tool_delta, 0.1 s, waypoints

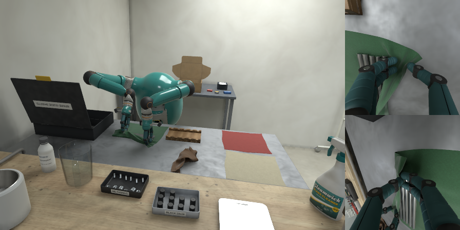R -284 584 1249, -9 82 -57, 14 57 81, 0, tips 0 -6 146, 12 5 147, -12 4 148. L -122 604 1141, 1 100 4, -16 4 -99, 20, tips 0 19 145, 12 -19 146, -12 -19 146. Base. Camera 621, 1 36 93, 100 -3 0

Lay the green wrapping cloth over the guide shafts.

R500499500499500500500t500518490i500485493m500484492 L500497501499499500491t500498501i500506500m500506500 B500500500
